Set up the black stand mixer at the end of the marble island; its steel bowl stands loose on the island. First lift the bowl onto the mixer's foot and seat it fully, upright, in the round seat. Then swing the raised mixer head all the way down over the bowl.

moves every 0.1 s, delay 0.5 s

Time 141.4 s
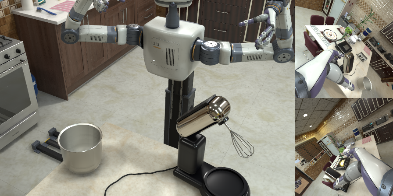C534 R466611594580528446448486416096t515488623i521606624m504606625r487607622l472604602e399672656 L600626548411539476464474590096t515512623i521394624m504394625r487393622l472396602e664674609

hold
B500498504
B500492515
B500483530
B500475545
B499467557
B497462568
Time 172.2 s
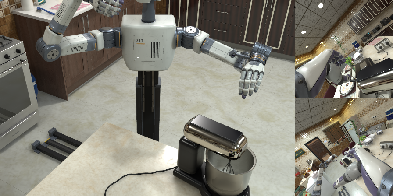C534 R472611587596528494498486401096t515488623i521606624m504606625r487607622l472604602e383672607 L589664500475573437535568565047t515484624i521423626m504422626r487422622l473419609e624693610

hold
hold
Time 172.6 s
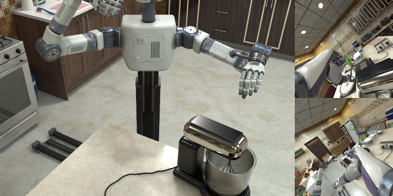C534 R473611587596528494498486401096t515488623i521606624m504606625r487607622l472604602e383672607 L589664500475573437535568565047t515484624i521423626m504422626r487422622l473419609e624693610

hold
hold
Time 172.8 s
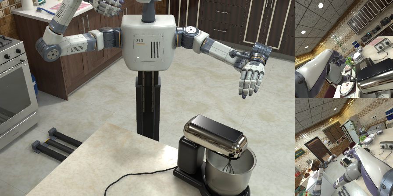C534 R473611587596528494498486401096t515488623i521606624m504606625r487607622l472604602e383672607 L589664500475573437535568565047t515484624i521423626m504422626r487422622l473419609e624693610

done
